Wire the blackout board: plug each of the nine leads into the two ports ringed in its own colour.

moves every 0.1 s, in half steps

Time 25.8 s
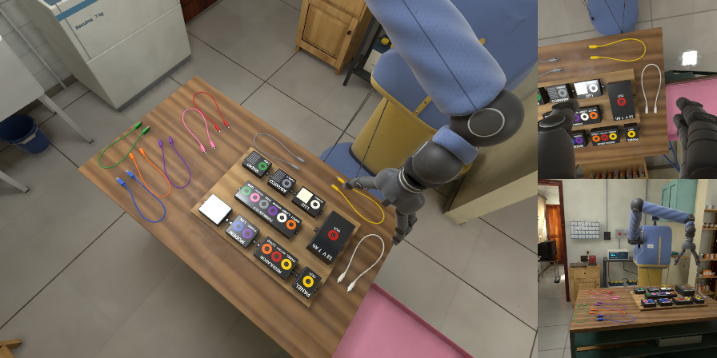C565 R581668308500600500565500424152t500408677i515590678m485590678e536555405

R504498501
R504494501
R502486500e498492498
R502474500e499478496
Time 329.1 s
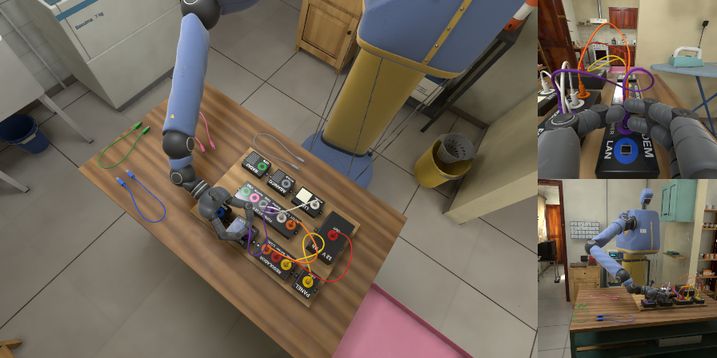C565 R498713303576526441438504422000t500485661i515504661m485511661e459640458

R504494501
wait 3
R504496501
R504500501
R502502500
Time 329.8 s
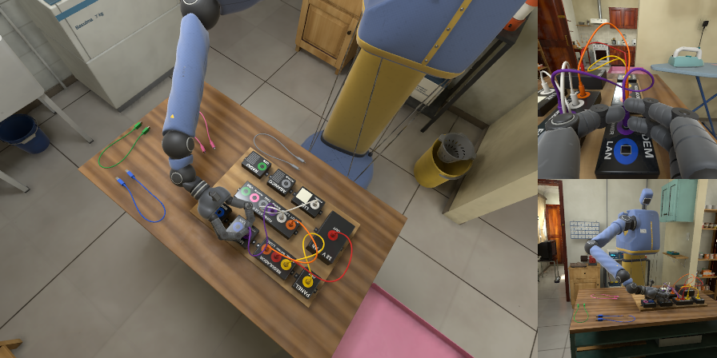C565 R498712303576526441438504422000t500485661i515504661m485511661e459640458

R502506500
R502512500
R502516500
R502520500502500500500
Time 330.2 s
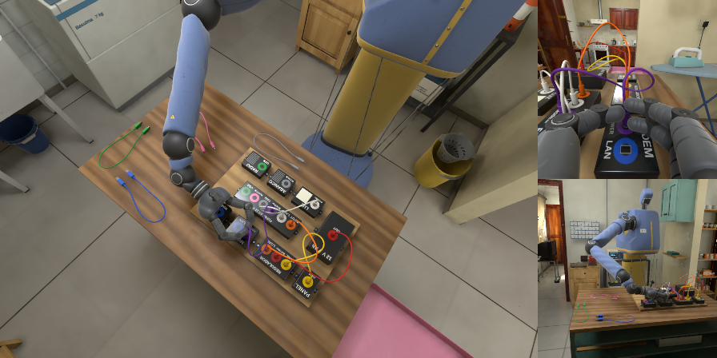C565 R498713302576526441438504422000t500485661i515504661m485511661e459640457

R502522502
R502526502
R504526501
R504528503
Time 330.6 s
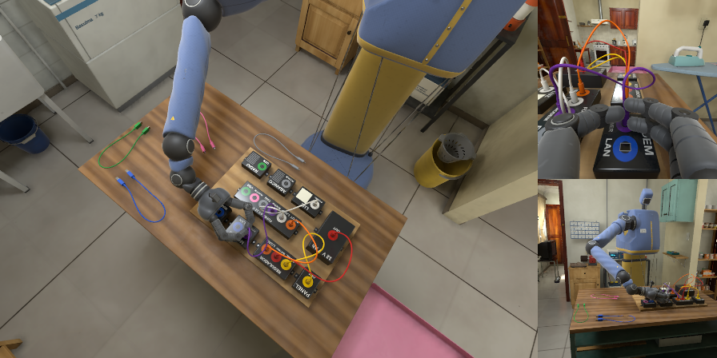C565 R498714302577526441438504421000t500485661i515504661m485511661e460641456

R504534503
R504538503
R502498500500500500500
R504498501502500500500
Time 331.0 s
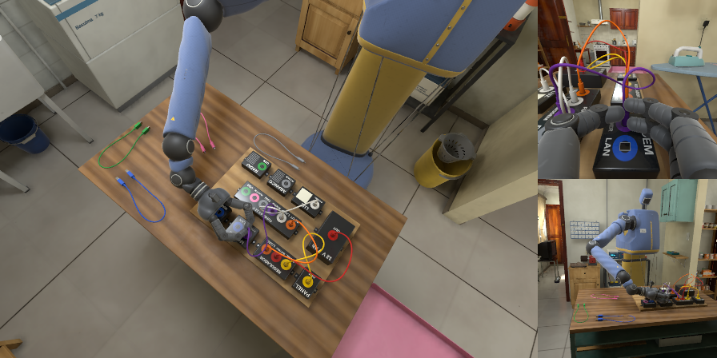C565 R498714303577526441438504421000t500485661i515504660m485511661e460641456

hold
R504500503
hold
hold
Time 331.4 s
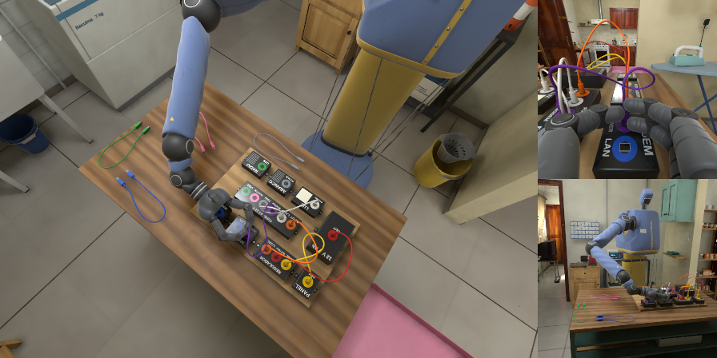C565 R498714302577526441438505421000t500485661i515504661m485511661e460641456

R504496503500500500500
hold
hold
R504496501
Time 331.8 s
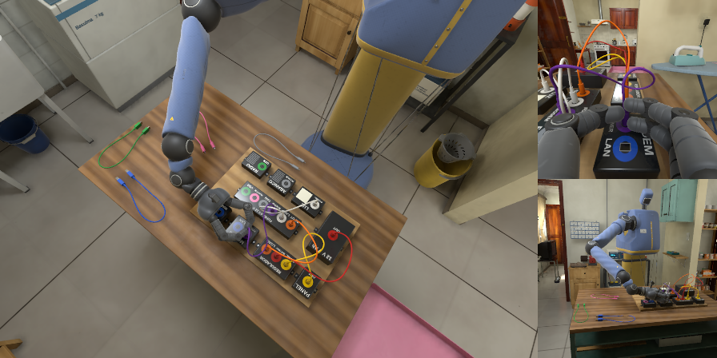C565 R498714302577526442438505421000t500485661i515504661m485511661e460641457

Ri500485490
R504498503t500515489i500492493m500489493
R504500503500500502500t500502494i500507497m500502497
Rt500492498i500517499m500511499
Rt500490500i500519500m500512500
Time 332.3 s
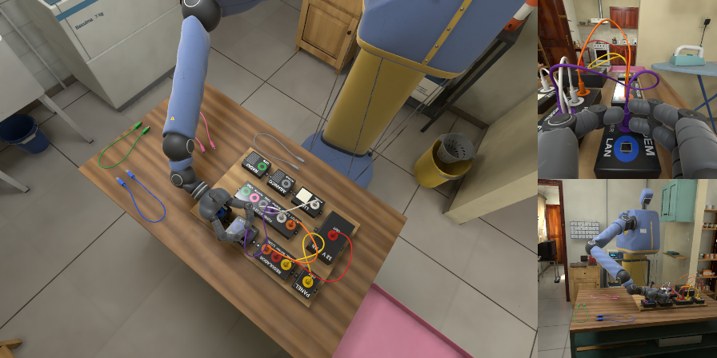C565 R498714303577527441438504421005t500484658i515510659m485513659e460641457

Rt500490501i500516501
Rt500496500i500506501m500504500
Rm500501500
Rt500501500
Ri500499500
R502496502
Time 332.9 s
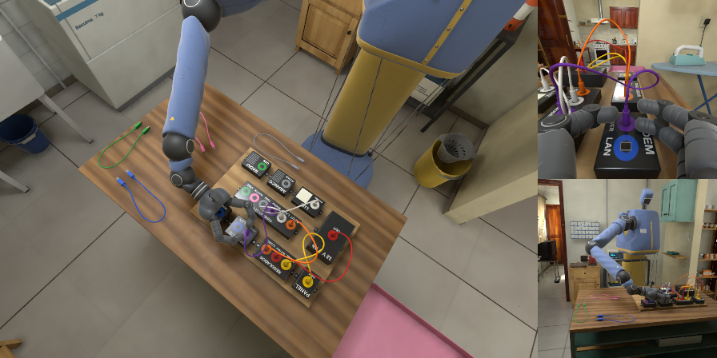C565 R498714303577527441438504421025t500476659i515523660m485523660e460641457

R499496504
R497498505
R487498514
R475494523
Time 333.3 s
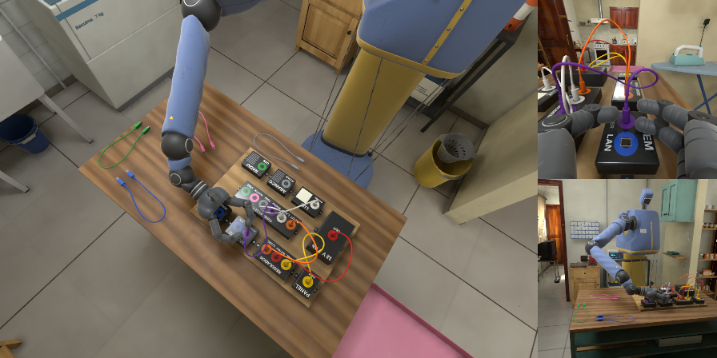C565 R497715304577527441438504421024t500476659i515523660m485523660e459640458

R465480532497500504500
R465462532494500507500
R474428525488496520500
R489394514479490534500
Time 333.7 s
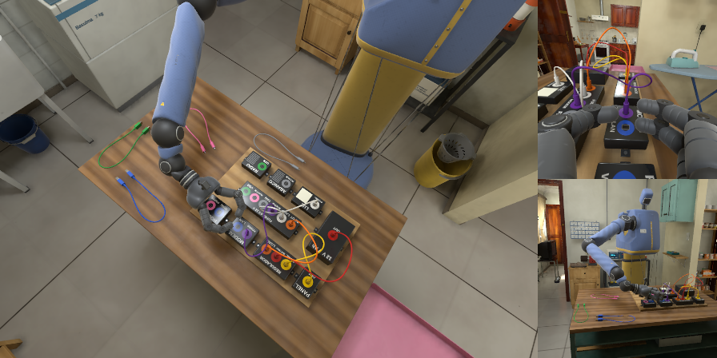C565 R490710309575528441438500421024t500476659i515523660m485523660e455634465

R501372506470486549500e466400526
R511364508466482558500
R526358522465476562500
R547366542464472564500
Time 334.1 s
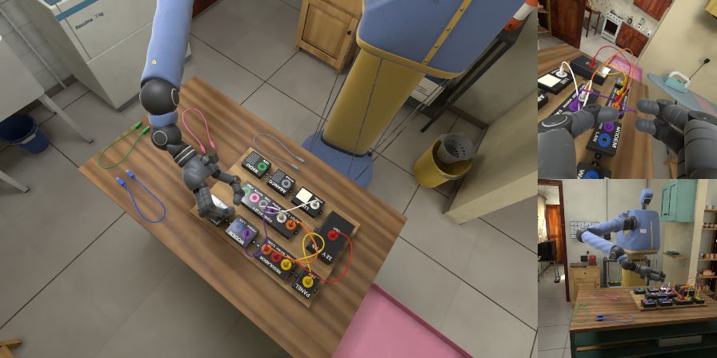C565 R490683311569541440454461420024t500476659i515523660m485523660e449613473

R572388566467466563500
R593414584469462561500e489432553
R608448593473458560500e494444548
R611478598476456558500e496460538
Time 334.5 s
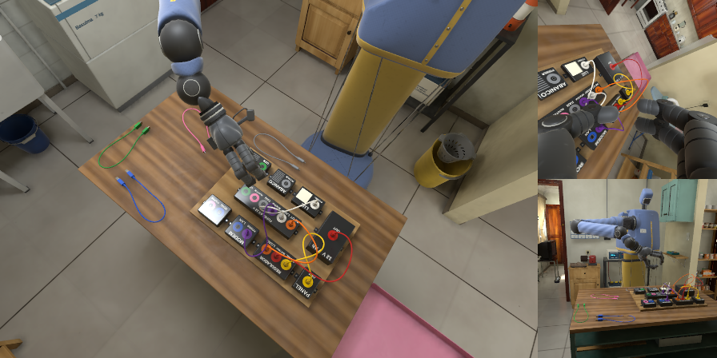C565 R505663326560557444499430428024t500476659i515523660m485523660e446597486

R613496598478450559500
R613500598478448557500
R613510598481444555500
R614524601483438554500e498486479
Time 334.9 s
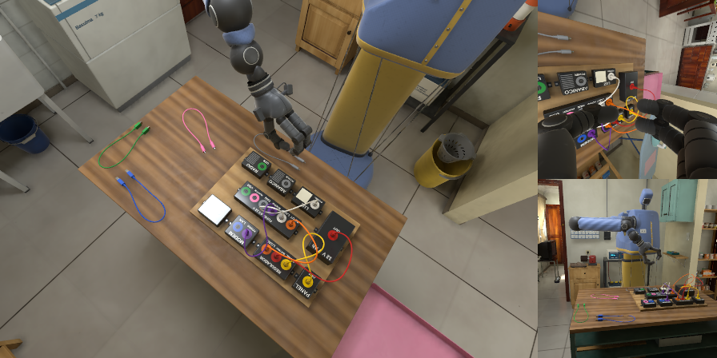C565 R531663350549574453559433455024t500476659i515523660m485523660e446593490

R609552594493434545500e500496449
R602582588502430541500e500506418
R584610570507430538500e509518387
R561628551508430542500e515528364
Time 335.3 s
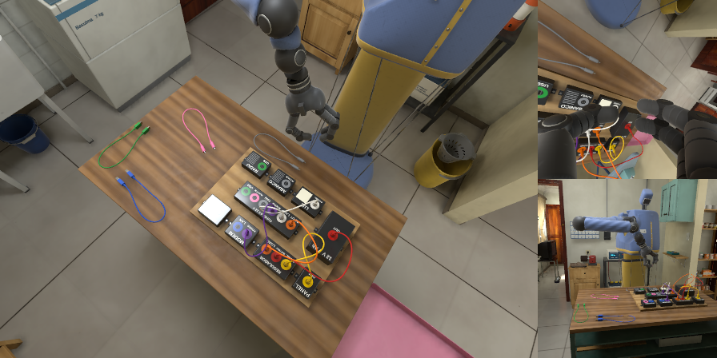C565 R549676368542585470588453490024t500476659i515523660m485523660e447594474

R537632528502434549500e524528354
R520636514497436555500
R509618504496442548500
R505604503496452540500
